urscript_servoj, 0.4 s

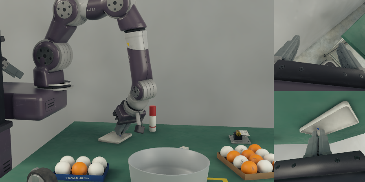R joints 96 26 45 99 36 50 -172, 140 -395 27, 50 46 -73, -68 74 0, 6. L joints 15 -10 37 136 100 47 26, 352 98 192, 50 -62 -61, -75 -66 5, 94. Torso joints 670. Base. Camera -1092 -669 365, 97 17 -16, 17 -99 0
servoj([1.6731, 0.4563, 0.7925, 1.7328, 0.6334, 0.8695, -3.0067]) # right
rq_move(238) # right
servoj([0.2570, -0.1808, 0.6401, 2.3773, 1.7441, 0.8231, 0.4453]) # left
rq_move(0) # left
set_torso([0.670])
set_base([0.000, 0.000, 0.0000])

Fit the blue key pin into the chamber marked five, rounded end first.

servoj([1.6747, 0.4638, 0.7975, 1.7283, 0.6362, 0.8633, -3.0131]) # right
rq_move(233) # right
set_base([0.000, 0.000, 0.0005])
